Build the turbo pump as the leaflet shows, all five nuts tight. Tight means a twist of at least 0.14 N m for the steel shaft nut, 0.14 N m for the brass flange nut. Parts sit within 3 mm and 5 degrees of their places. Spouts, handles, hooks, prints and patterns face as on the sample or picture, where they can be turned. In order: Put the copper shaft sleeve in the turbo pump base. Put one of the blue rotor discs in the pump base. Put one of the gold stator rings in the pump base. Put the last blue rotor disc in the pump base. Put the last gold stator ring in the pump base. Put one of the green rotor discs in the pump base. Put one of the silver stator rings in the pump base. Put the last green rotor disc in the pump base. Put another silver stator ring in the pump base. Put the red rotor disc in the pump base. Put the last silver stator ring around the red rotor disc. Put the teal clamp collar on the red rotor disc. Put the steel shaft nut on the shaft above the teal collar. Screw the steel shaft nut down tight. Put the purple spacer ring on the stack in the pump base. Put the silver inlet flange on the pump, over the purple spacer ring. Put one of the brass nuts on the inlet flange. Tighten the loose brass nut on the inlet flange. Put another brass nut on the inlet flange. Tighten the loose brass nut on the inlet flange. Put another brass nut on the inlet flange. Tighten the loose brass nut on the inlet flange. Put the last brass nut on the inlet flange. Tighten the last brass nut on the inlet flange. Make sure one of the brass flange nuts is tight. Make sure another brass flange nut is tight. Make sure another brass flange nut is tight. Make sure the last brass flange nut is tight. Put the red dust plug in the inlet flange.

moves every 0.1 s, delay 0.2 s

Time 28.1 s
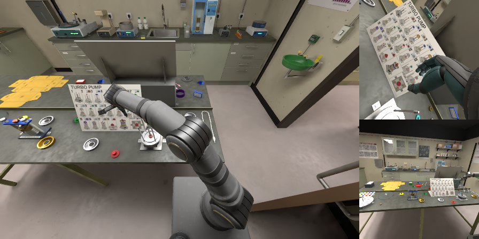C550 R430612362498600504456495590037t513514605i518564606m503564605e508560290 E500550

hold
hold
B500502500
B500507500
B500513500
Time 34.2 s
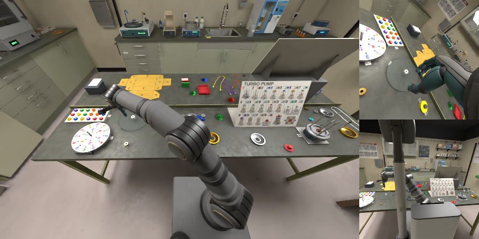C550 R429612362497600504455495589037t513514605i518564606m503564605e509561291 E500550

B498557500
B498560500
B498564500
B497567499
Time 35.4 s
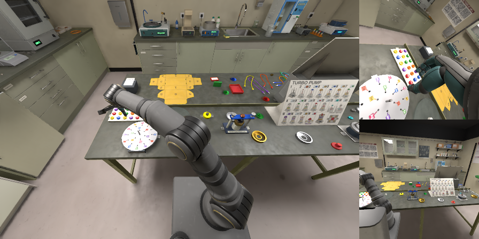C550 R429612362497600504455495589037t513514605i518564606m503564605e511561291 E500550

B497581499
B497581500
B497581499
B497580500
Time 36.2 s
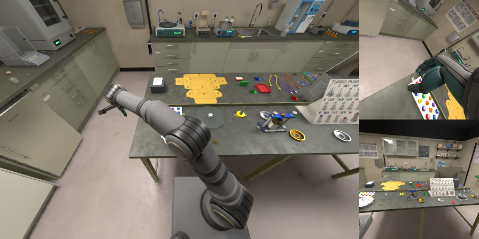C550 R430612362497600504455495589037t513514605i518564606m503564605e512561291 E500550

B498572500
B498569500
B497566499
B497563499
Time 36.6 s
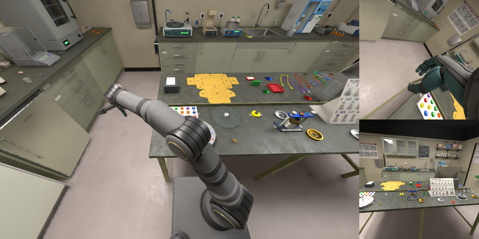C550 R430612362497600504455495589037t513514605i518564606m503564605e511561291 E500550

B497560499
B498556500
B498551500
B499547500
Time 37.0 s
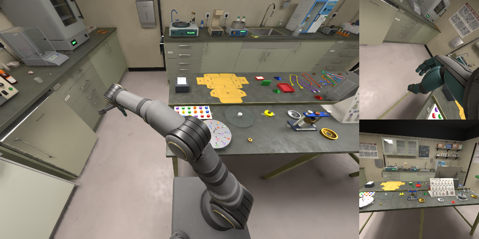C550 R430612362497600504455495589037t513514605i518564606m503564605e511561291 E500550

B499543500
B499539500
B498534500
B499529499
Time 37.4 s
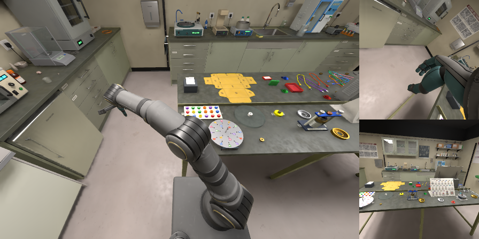C550 R430612362497600504455495589037t513514605i518564606m503564605e510561291 E500550

B499524499
B499519500
B499514500
B500508500
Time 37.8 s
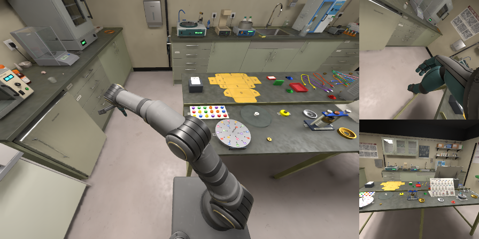C550 R430612362497600504455495589037t513514605i518564606m503564605e509561291 E500550

hold
hold
hold
hold
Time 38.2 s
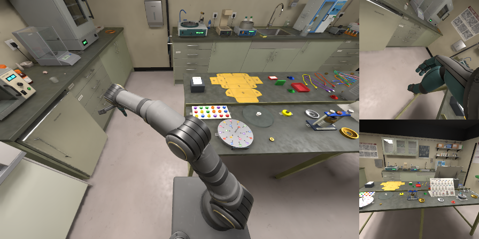C550 R430612362497600504455495589037t513514605i518564606m503564605e508561291 E500550

R501502500
R501513501
R502528501
R502547502
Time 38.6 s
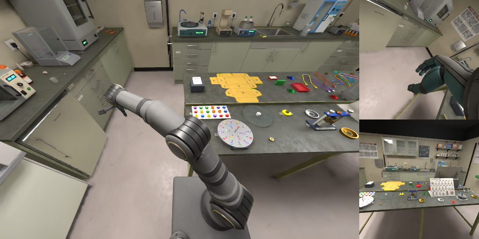C550 R430612362497600504455495589037t513514605i518564606m503564605e508561291 E500550

R502558502501500500500
R503557502
R502546501501501500500
R502528501
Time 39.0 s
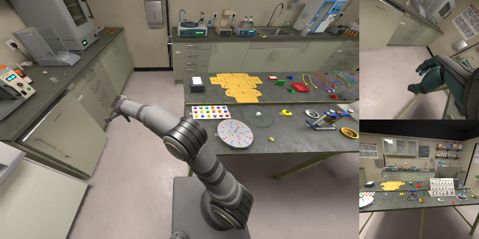C550 R430627363497600504455495589037t513514605i518564606m503564605e506562292 E500550

R501514500
hold
hold
hold
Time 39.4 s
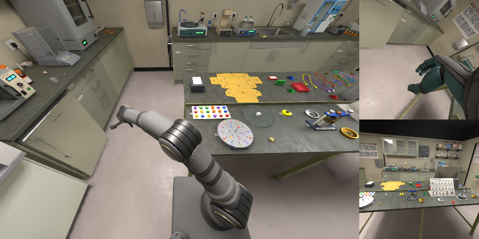C550 R430637363498600505456494590037t513514605i518564606m503564605e503565292 E500550

B499499500
B495492502
B487481506
B480472508
B479471508
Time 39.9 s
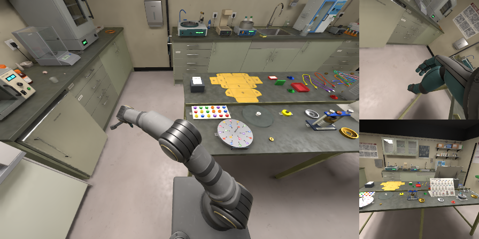C550 R430637363498600505456495590037t513514605i518564606m503564605e504565291 E500550

R501498499 B486480506
B495493501
B500505494
B501512487
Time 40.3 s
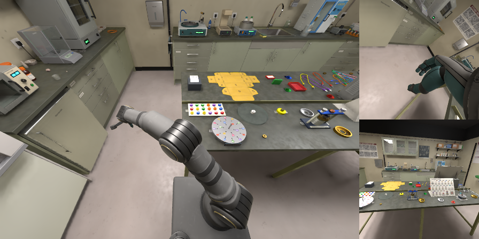C550 R430636364497600505456494590037t513514605i518564606m503564605e502565293 E500550

B501517480
B501522472
B501527465
B501533458
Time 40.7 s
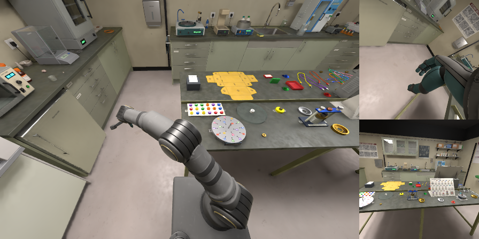C550 R430637363498600505456494590037t513514605i518564606m503564605e503565292 E500550

B501538452
B502543446
B503547440
B503551434
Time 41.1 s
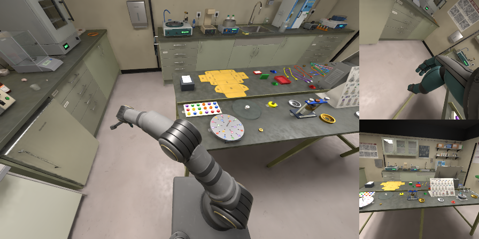C550 R430637363498600505456494590037t513514605i518564606m503564605e503565292 E500550

B503555429
B504559425
B505563421
B505565417
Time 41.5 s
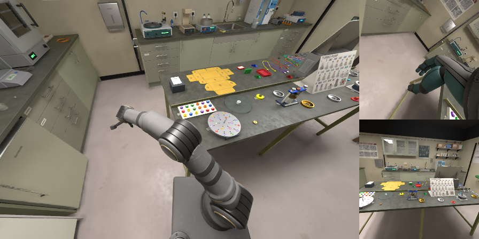C550 R430637363498600505456494590037t513514605i518564606m503564605e503565292 E500550

B505567414
B505569412
B506571410
B506572409
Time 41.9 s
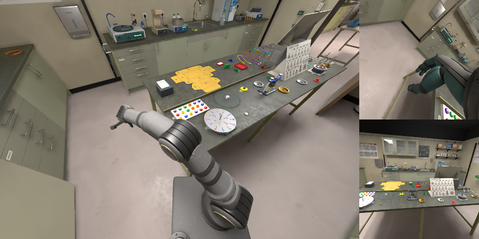C550 R430637363498600505456494590037t513514605i518564606m503564605e503565292 E500550

B506572408
B506572408
B506572409
B506571410
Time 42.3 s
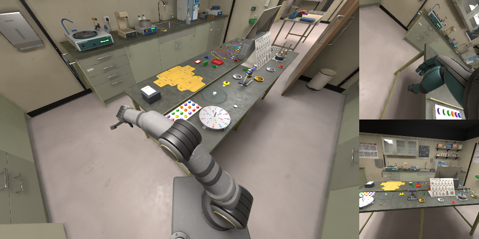C550 R430637363498600505456494590037t513514605i518564606m503564605e503565292 E500550

B506569412
B506567414
B505565417
B504563420
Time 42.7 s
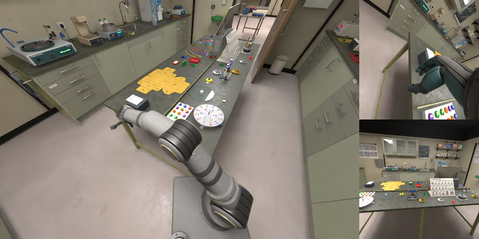C550 R430637363498600505456494590037t513514605i518564606m503564605e503565292 E500550

B504559424
B504556429
B503552434
B502548439
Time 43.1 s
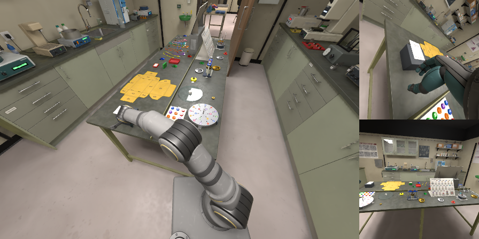C550 R430637363498600505456494590037t513514605i518564606m503564605e503565292 E500550

B502543445
B502538451
B502533458
B501528464
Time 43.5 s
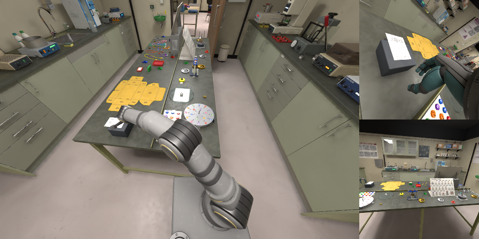C550 R430637363498600505456494590037t513514605i518564606m503564605e503565292 E500550

B501523472
B500517479
B500511486
B500505493
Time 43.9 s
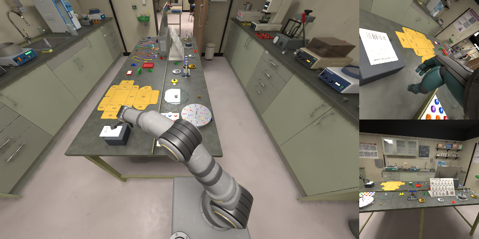C550 R430637363498600505456495590037t513514605i518564606m503564605e503565292 E500550

B500504498
B500507500
B500514500
B500521500
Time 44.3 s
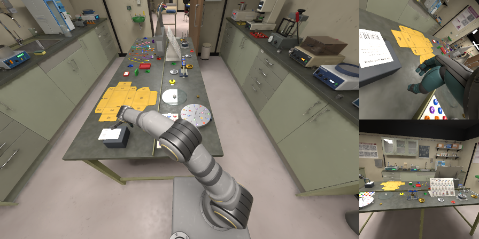C550 R430637363498600505456494590037t513514605i518564606m503564605e503565292 E500550

B500529501
B500535501
B500541501
B500547500
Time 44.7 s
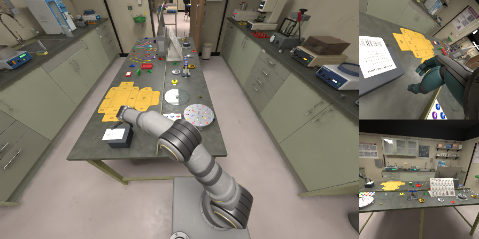C550 R430637363497600505456494590037t513514605i518564606m503564605e502565292 E500550

B500552500
B500557500
B500562501
B500566501
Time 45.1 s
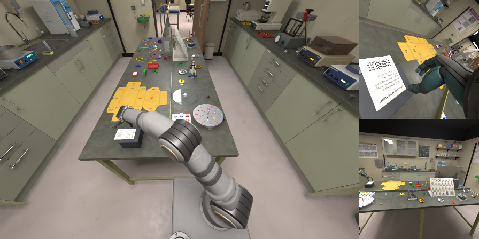C550 R430637363498600505456494590037t513514605i518564606m503564605e503565292 E500550

B500570501
B500573501
B500575501
B500577501
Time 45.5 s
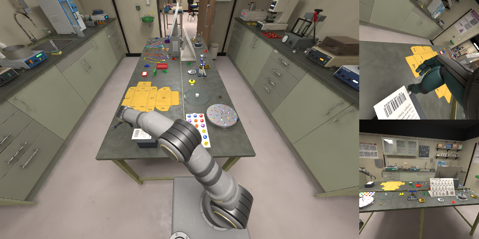C550 R430637363498600505456494590037t513514605i518564606m503564605e503565292 E500550

B500578501
B500580501
B500579501
B500579501
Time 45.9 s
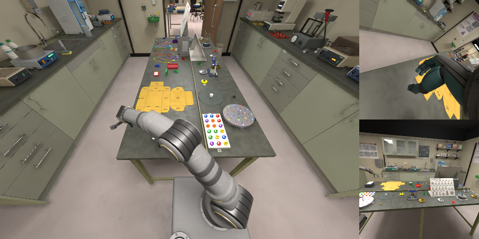C550 R430637363498600505456494590037t513514605i518564606m503564605e503565292 E500550

B500577501
B500576500
B500574500
B500571501
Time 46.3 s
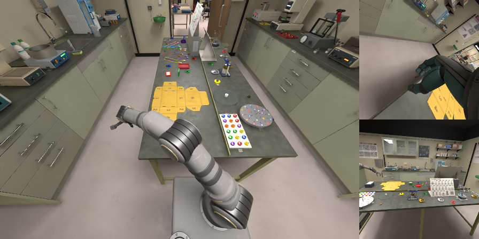C550 R430637363498600505456494590037t513514605i518564606m503564605e503565292 E500550

B500567501
B500563501
B500559500
B500554501
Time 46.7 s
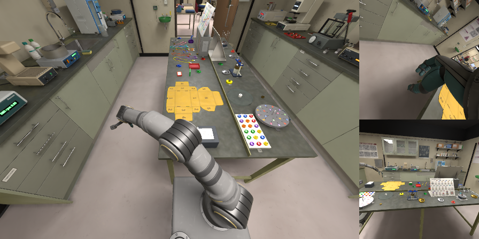C550 R430637363498600505456494590037t513514605i518564606m503564605e503565292 E500550

B500548501
B500542501
B500536500
B500530500
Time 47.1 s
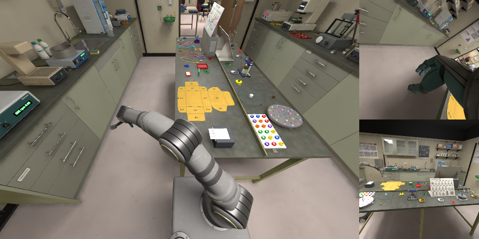C550 R430637363498600505456494590037t513514605i518564606m503564605e504565292 E500550

B500524500
B500517500
B500510500
B500504499
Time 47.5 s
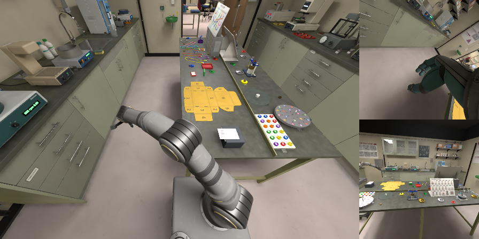C550 R430637363498600505456494590037t513514605i518564606m503564605e504565292 E500550

B500504495
B500509489
B500516481
B500521473
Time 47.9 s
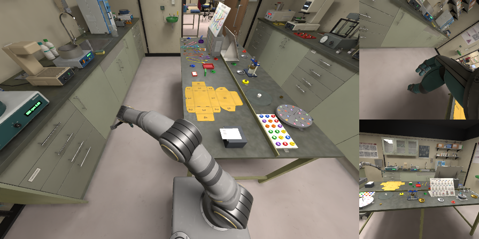C550 R430637363498600505456494590037t513514605i518564606m503564605e503565292 E500550

B500527466
B501532459
B502538453
B502542446
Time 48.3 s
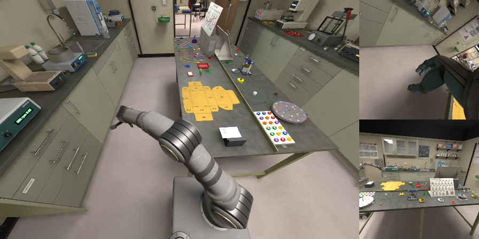C550 R430637363498600505456494590037t513514605i518564606m503564605e503565292 E500550

B502547440
B503551435
B504555430
B504559425
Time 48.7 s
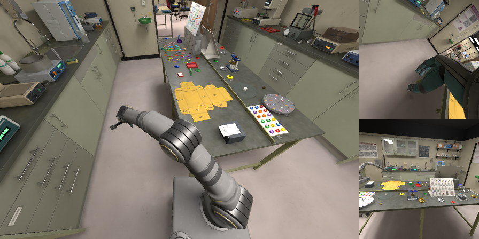C550 R430637363498600505456494590037t513514605i518564606m503564605e503565292 E500550

B505562421
B505565417
B505567414
B505569412
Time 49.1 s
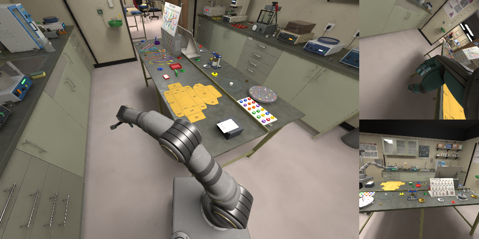C550 R430637363498600505456494590037t513514605i518564606m503564605e503565292 E500550

B506570411
B506571409
B506572408
B506572408
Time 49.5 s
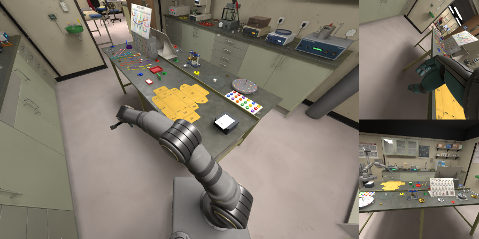C550 R430637363498600505456494590037t513514605i518564606m503564605e503565292 E500550

B506571410
B506570411
B506568413
B505567415
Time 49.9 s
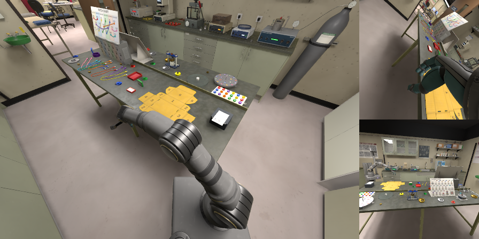C550 R430637363498600505456494590037t513514605i518564606m503564605e503565292 E500550

B505564418
B504561421
B504558426
B503555431
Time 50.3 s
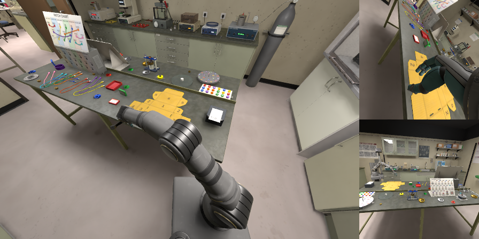C550 R430637363498600505456494590037t513514605i518564606m503564605e503565292 E500550

B503551436
B503546441
B502541447
B502536454
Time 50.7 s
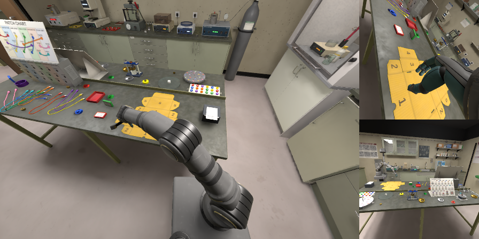C550 R430637363498600505456494590037t513514605i518564606m503564605e504565292 E500550

B501531461
B501525467
B500520474
B500514482
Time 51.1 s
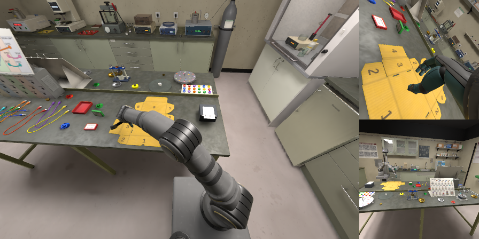C550 R430637363498600505456494590037t513514605i518564606m503564605e503565292 E500550

B500508490
hold
hold
hold
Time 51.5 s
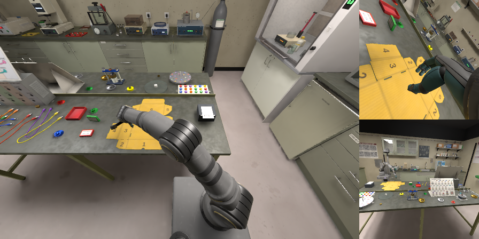C550 R431637363498600505456495590037t513514605i518564606m503564605e504565292 E500550

hold
hold
B500503500
B500510500
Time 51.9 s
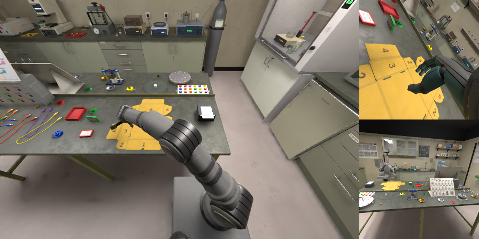C550 R430637363498600505456494590037t513514605i518564606m503564605e503565292 E500550

B501519500
B501528501
B502536501
B502544501
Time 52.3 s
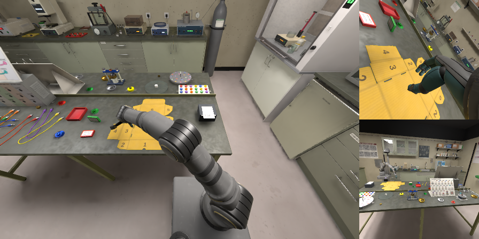C550 R430637363497600505456494590037t513514605i518564606m503564605e502565292 E500550

B502552501
B502558502
B502563502
B502568502
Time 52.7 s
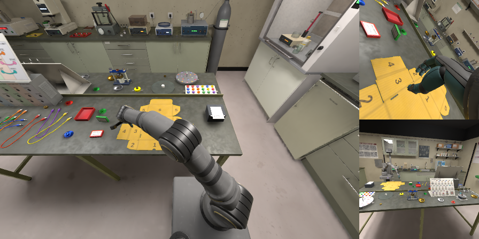C550 R430637363497600505456494590037t513514605i518564606m503564605e502565292 E500550

B502572502
B503575502
B503576502
B503577502
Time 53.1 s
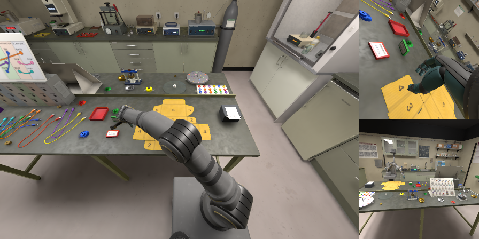C550 R430637363498600505456494590037t513514605i518564606m503564605e503565292 E500550

B503576502
B503575502
B503572502
B502569502
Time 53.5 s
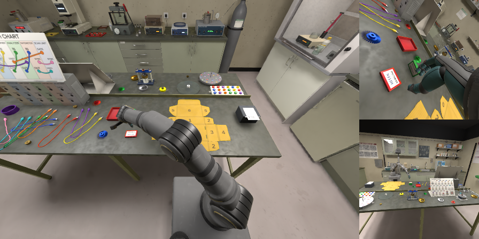C550 R430637363498600505456494590037t513514605i518564606m503564605e503565292 E500550

B502564502
B502558501
B502552501
B502545501
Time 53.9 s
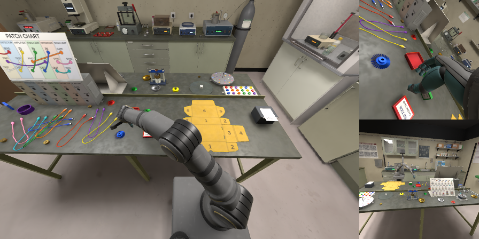C550 R430637363498600505456494590037t513514605i518564606m503564605e503565292 E500550

B502537501
B501528501
B500520501
B500511500
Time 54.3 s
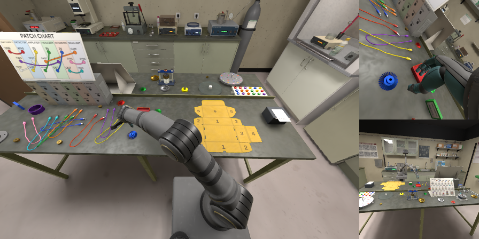C550 R431637363498600505456494590037t513514605i518564606m503564605e504565292 E500550

hold
hold
hold
hold
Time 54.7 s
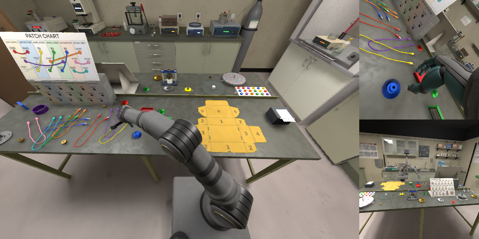C550 R431637363498600505456494590037t513514605i518564606m503564605e504565292 E500550

hold
hold
hold
R500509500
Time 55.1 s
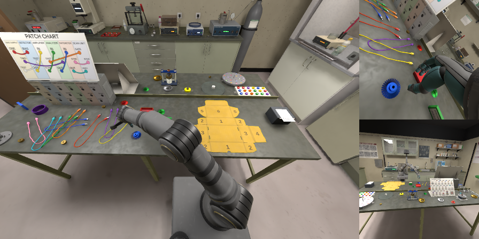C550 R430637363498600505456494590037t513514605i518564606m503564605e503565292 E500550

R499519499
R498533498500499500500
R497540497
R498539497
R498532498500499500500
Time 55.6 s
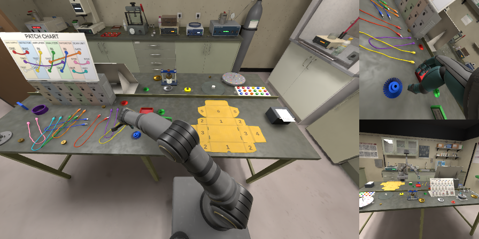C550 R430642363498600505456495590037t513514605i518564606m503564605e501567292 E500550

R499520499
hold
hold
hold
